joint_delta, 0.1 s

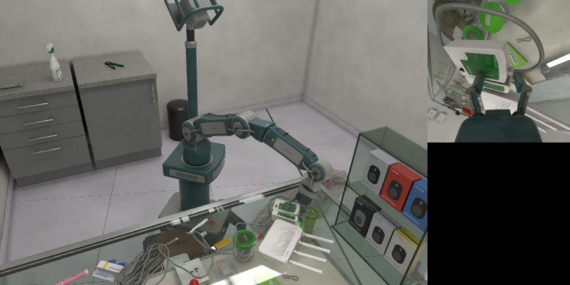R joints 28 57 45 -16 90 67, 561 -354 27, -31 -14 -94, 95 -8 -30, 50. Base. Camera 587 -1352 937, -28 80 -53, 94 33 0

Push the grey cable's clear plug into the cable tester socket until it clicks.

R501499513500488503515 B500500500
